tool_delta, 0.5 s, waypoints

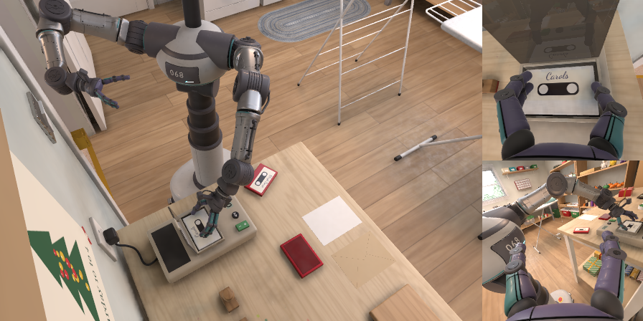R -330 616 680, 99 7 -15, -16 14 -98, 83, tips 0 -50 96, 8 49 97, -8 49 97. L -104 772 357, -58 67 -46, -44 21 87, 68, tips 0 40 96, 8 -39 97, -8 -39 97. Camera 1707, 1 81 58, 100 -1 0

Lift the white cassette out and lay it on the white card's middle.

R500500500 L498498503500500500502t500502500i500500500m500500500
